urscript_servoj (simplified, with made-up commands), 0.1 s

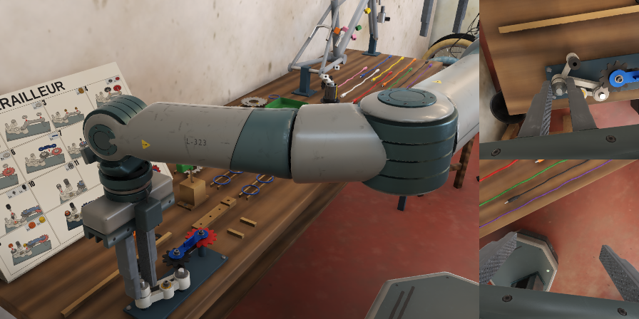R joints 121 95 -91 130 -72 114 -106, 326 -500 1009, 0 0 -100, -56 -83 0, 128. L joints 74 86 -78 71 90 -87 -15, 454 780 834, 0 0 -100, 0 -100 0, 22. Torso joints 610. Base. Camera 36 1135 1323, 49 -74 -46, -83 -55 0
right: servoj([2.1038, 1.6514, -1.5878, 2.2700, -1.2559, 1.9813, -1.8562])
right: rq_move(0)
left: servoj([1.2981, 1.4924, -1.3549, 1.2435, 1.5681, -1.5110, -0.2542])
left: rq_move(211)
set_torso([0.610])
set_base([0.000, 0.000, 0.0000])

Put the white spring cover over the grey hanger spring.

left: servoj([1.2982, 1.4919, -1.3547, 1.2434, 1.5681, -1.5122, -0.2539])
left: rq_move(191)
set_base([0.000, 0.000, 0.0003])
